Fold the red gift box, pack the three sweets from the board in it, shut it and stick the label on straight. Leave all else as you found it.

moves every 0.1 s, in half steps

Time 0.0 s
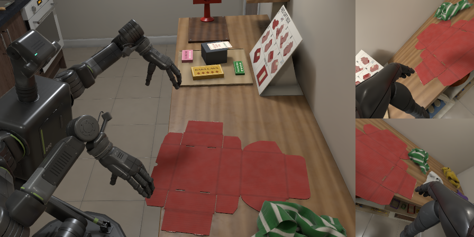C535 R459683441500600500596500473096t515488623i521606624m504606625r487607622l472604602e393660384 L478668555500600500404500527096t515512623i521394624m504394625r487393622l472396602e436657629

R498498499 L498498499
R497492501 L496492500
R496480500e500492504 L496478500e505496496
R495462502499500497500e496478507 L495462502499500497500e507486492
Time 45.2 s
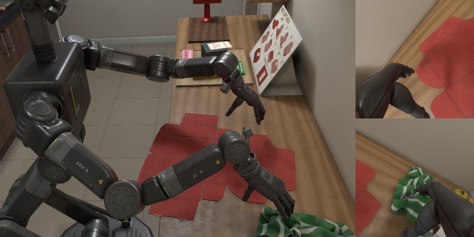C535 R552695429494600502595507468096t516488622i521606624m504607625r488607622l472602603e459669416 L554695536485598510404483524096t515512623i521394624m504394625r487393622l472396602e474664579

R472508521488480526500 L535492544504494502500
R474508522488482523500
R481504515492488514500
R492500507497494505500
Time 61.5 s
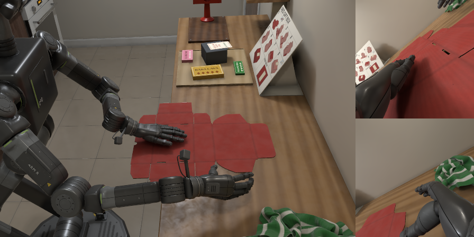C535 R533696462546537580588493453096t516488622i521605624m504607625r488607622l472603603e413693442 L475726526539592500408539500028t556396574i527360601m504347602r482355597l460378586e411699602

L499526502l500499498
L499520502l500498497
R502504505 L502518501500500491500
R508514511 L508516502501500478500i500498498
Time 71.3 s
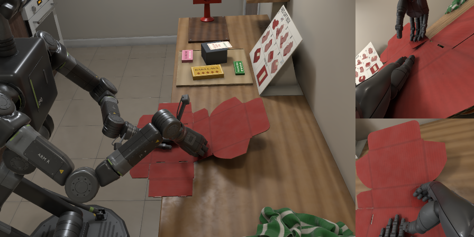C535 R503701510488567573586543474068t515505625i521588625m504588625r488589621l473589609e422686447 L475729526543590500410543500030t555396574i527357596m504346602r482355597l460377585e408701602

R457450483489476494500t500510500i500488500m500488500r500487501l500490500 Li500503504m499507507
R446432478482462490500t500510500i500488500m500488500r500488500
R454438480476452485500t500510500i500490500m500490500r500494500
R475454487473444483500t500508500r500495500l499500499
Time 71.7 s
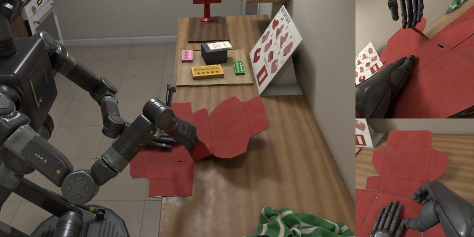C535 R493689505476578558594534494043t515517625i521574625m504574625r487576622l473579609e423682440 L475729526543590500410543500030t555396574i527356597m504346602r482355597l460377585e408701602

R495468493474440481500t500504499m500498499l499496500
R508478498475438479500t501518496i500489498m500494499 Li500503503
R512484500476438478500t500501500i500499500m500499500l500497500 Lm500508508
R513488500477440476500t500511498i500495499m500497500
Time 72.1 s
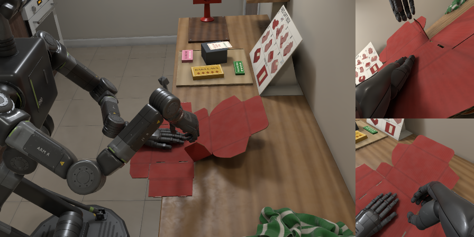C535 R494686504469590531593522530027t516527623i521568625m504570625r487573622l472575609e428673440 L475729526543590500410543500030t555396574i527356597m504347602r482355597l460377585e408701602

R512490500478440474500t499493502i500506501m500503501 Li500504504
R510494499480440473500
R511496497483438473500
R510500494487438470500t500497500 Lr500503504
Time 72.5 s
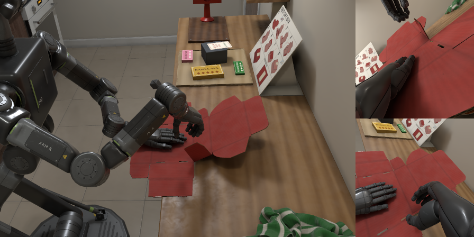C535 R497685502479598506575512565036t515522625i521572625m504573626r487573622l473575609e432668442 L475729526543590500410543500030t555396574i527357597m504347602r482355598l460377585e408701602

R509502491489438469500
R506506489492440468500
R506508489495440468500 Lr500502503
R507510488498440467500 Lm500507508r500504504
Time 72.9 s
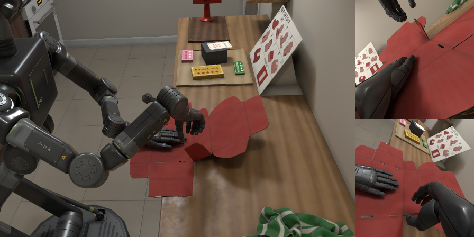C535 R499687500501600497543502590036t515521624i521572625m504573626r487573622l473575609e431667440 L475729526543590500410543500030t555396574i527357597m504347602r482355598l460377585e408701602

R508512486499438468500 Li500503504
R509512484499438468500 Lr500505505
R508512486499438468500 Lm500507507r500503503
R506510489500452475500 Li500503503m500506507
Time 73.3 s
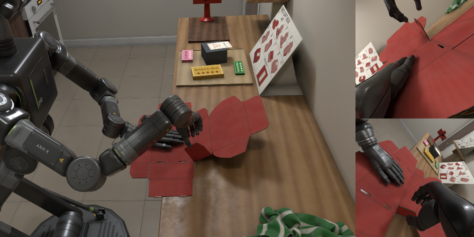C535 R501689497524597502502497600036t515521624i521572625m504573626r487573622l473575609e430669438 L475729526543590500410543500030t555396574i527356597m504347602r482355598l460377585e408701602

hold
hold
Lm499507508
Lm499507507
R501502503t500503500i500496500m500496500r500496500l500497500
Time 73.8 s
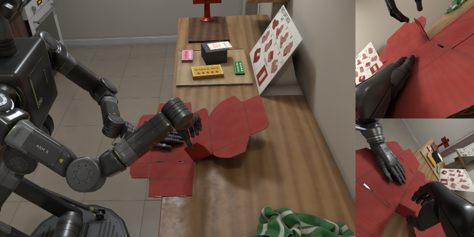C535 R502690496526596503496497600036t515521624i521572625m504573626r487573622l473575609e430669438 L475729526543590499410543500030t555396574i527356596m504346602r482355597l460377585e408701602

R501520503497504501500t500505500i500495500m500494500r500495500l500495500 Lm500507506
R502538505496510500500t500505500i500495500r500495500 Lm500506506
R502548505496512500500t500504500i500495500m500494500r500495500l500495500 Lm500506505
R503542506496510500500t500504500i500495500m500494500r500495500l500495500 Lm500506505
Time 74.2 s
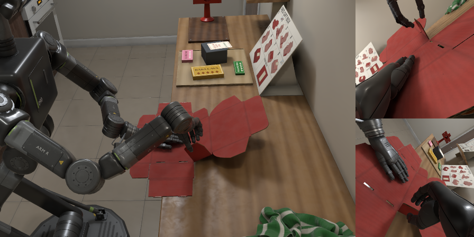C535 R502695497526597501501499600026t515526624i521568625m504567626r487568622l473571609e428672438 L475729526543590500410543500029t555396574i527357597m504347603r482355598l460377585e408701602

R503526504497508501500t500504500i500495500m500494500r500495500l500495500 Lm500505504
R501508503t500504500i500494500m500494500r500495500l500495500 Lm500504503
Rt500504500i500494500m500494500r500495500l500494500 Lm500503502
Rt500504500i500494500m500494500r500495500l500494500 Lm500502501
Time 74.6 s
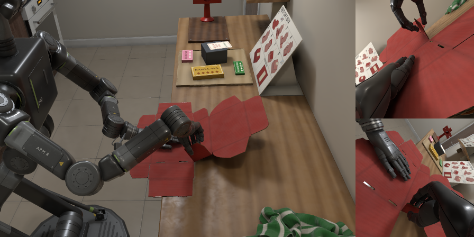C535 R502699497526597498505501600015t515530624i521561626m504560626r487562622l473565609e428673439 L475729526543590500410543500029t555396574i527357597m504347603r482355598l460377585e408701602

Rt500504500i500494500m500494500r500494500l500494500 Lm500501499
Rt500505500i500494500m500494500r500494500l500494500 Lm500500498
R501498503498502499500t500505500i500494500m500495500r500494500l500494500 Lm499500498
R496500503499502497500t500505500m500497499r500495500l500495500 Lt502501500m499501499
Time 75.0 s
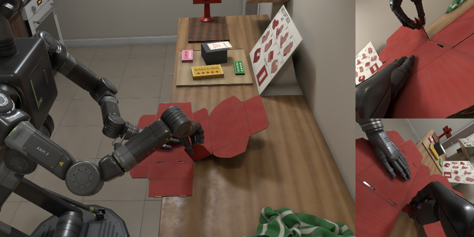C535 R502700497526597498505501600003t515535624i521554626m504553626r487555622l472557610e428673439 L475730526543590500410543500031t555396574i527356596m504345599r482354596l460377585e408701602

R482502504498502492500t500502499i500498499r500495500l500495500 Lt503501500i500504505m500504502r501504505
R466508504499504486500t501512495i500493496m500496497r500494499l500494500e469520465 Ll500501501
R460514506498506483500t503523490i499489494m500493496r501496498 Lt503501500m500502502r500505506
R462518507496508486500t504529487i499488494m501493496r501495498 Lr500505505
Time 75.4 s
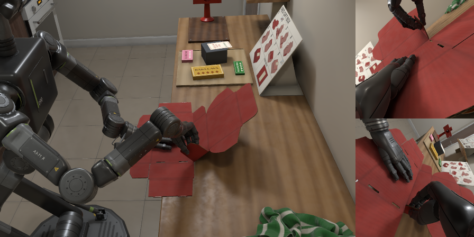C535 R498701498534594496508502600000t514536624i521549624m504550625r487551622l472550610e423677433 L475730526542591499409542500031t558397574i527356596m504347599r483354596l460377585e408701602

R471518512493516496500m501494497l501497499 Lm500501503
R478520515491526504500i499490496r501496498 Lt497499501
R483522518490530510500t506528488m500495498r501495498 Lm500502503r500505506
R486528517492532514500 Lt495498501m500502504
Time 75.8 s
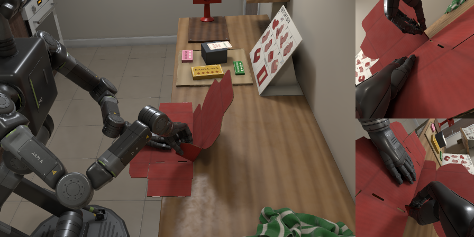C535 R493704500534593485522508597000t513537624i520549625m505550624r487550622l473550610e421679433 L475730526542591499409542501031t557397574i527356596m504346599r483354596l460377585e408701602

R490530515495534513500r501496498l500498499 Lt498499500
R489534512497530510500 Li499505505m500503504
R493536505499520506500i500487494l499499499 Lt501500500m500503504
R497538501 Li499505505m500503504r499505505
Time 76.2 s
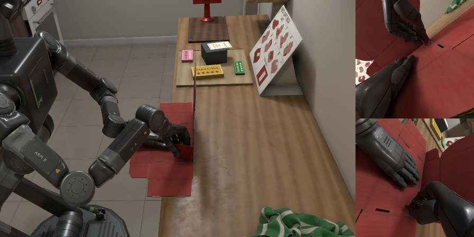C535 R490709503526594478538511592000t515538624i520551625m504550624r488549621l473548609e421682437 L475729526543591499409543501030t555396574i527356596m504346600r483354597l460377585e408701602

R501538498 Lt499500500m500504505r499505505
R500542496r500498499l501500500 Li499505506m500504505
R500542496t503526488m500494497l501500500 Lt501500500r499506506
Lt501500500
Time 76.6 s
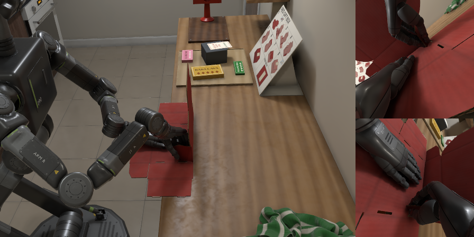C535 R490711503527594478540510591000t514537624i522549625m504550624r488549621l473548609e420683437 L475729526542591500409542501030t554396574i527356597m504346601r483355597l460377585e408701602

hold
hold
L494472506500502509500t501501500
R500532496 L490428510498504508500i498505505
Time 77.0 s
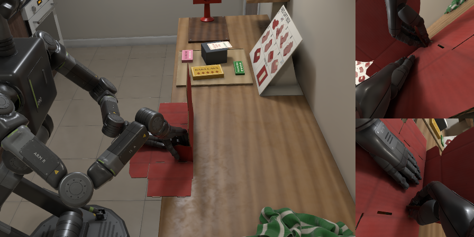C535 R491711503526594478540510591000t514537624i522549624m504549624r488549621l473548609e420683437 L474728526541591500409541501028t556396574i527358599m504347603r482357600l460378585e409700603

L488396514491508504500t499500500i499503502m500502502r500502503e520474531
R498530495497500505500 L486390517483512502500t499500500i500497497m500498498r500496497e517470544
L486392526475514500500t499499500i501495495m500497497r501495495e505470557
L486394531469514499500e495470563
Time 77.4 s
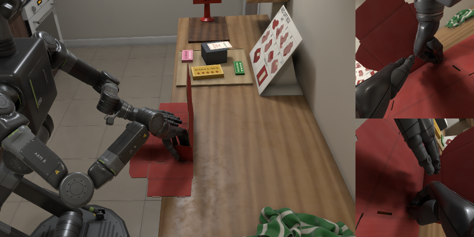C535 R491711503526594478540510591000t514536624i522548624m504549624r488549621l473548609e420683437 L471707529540591487409541504029t555396574i526358599m504347603r482356599l460378585e411695611

L483394532466514500500r500498497e491468568
L483404527468514501500r500497497e492468561
L490436518478510499500t501500500
hold
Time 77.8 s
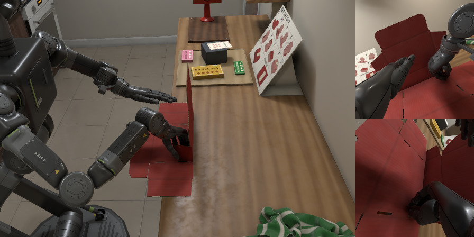C535 R491711503526594478540510591000t514536624i522548624m504549624r488549621l473548609e420683437 L467688534539585465410542503030t556396574i526357597m504346602r482355598l460378585e410689623

L503498499r500498498
Lt497499500r500500499
Lr500500499
Lt500501500
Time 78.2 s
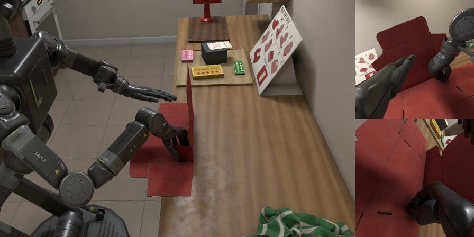C535 R491711503526594478540510591000t514536624i522549624m504549624r488549621l473548609e420683437 L467687534538585464410542503029t555396574i526357597m504346602r483355598l460378585e409689623

Lt501500500r500499498
L508502498
hold
L507502499
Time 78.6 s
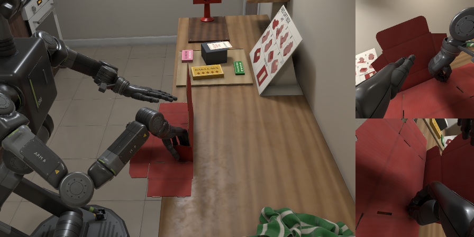C535 R491711503526594478540510591000t514536624i522549624m504549624r488549621l473548609e420683437 L467688534538585464409542503030t556396574i526357597m504346602r483358601l460378585e410689623

hold
hold
Lm500499498r500499499
Lt505503501i500502502m500499499
Lt519519511i498511511m500506506r500503503
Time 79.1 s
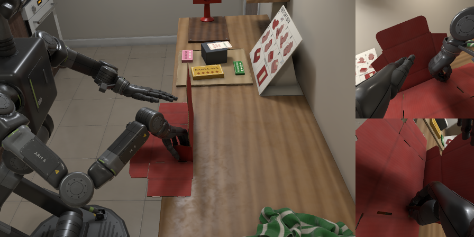C535 R491711503526594478540510591000t514536624i522549624m504549624r488549621l473548609e420683437 L468688534539585464410542503030t556396574i526357597m504346601r483357601l460378585e409689623

Lt521548530i496523520m500523517r502511509l502503504
Lt500576544i495530522m500539522r503525517l505506507
Lt457591541i497522515m500538516r504528515l509512512
Lt445572523i498513507r503522509l509513512
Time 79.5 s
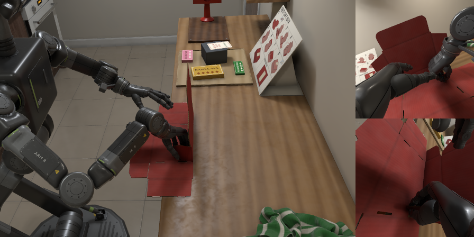C535 R491711503526594478540510591000t514536624i522549624m504549624r488549621l473548609e420683437 L468688534539585464410542503068t564467618i522385620m504382623r486381618l465383592e409689623

Lt453543506i499509504m500512502
Lt477520497r500505501
Lt489504498l502504503
L485512490495504488500t495494500i500507502m500507500r500508500l502507504
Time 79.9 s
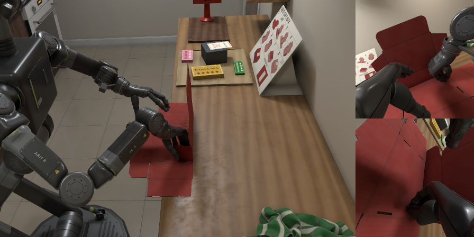C535 R491711503526594478540510591000t514536624i522549624m504549624r488549621l473548609e420683437 L468688534539585464410542503096t517510624i521394624m504393625r487393621l470394601e409689623

L460528478488512471500t498487500i500512501m500512500r500512500l502510506
L436542467483518456500t499487500i500512501m500512500r500512500
R498532495 L430544466481520451500t500495500i500511500m500512500r500512500
L431546465480520453500t500496500i500504500m500505500r500506500l500507503
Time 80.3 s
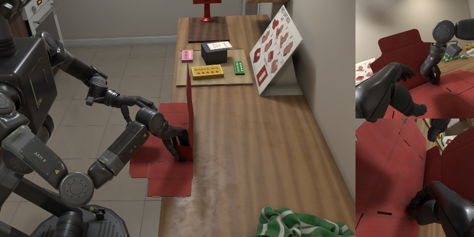C535 R491711503526594478540510591000t514536624i522548624m504549624r488548621l473548609e420683437 L459693530552572454421561506076t515497624i521406626m504405625r487405621l472403606e392698627

L438544467483520456500i500504500m500505500r500505500l500502501
L449550468486518463500t500494500i501500500m499500500l500505502e374546472
L473568470492512477500t500488500i500504500m500502500e400542457
L502582471496506491500t500498500i500501500m500501500e443532453
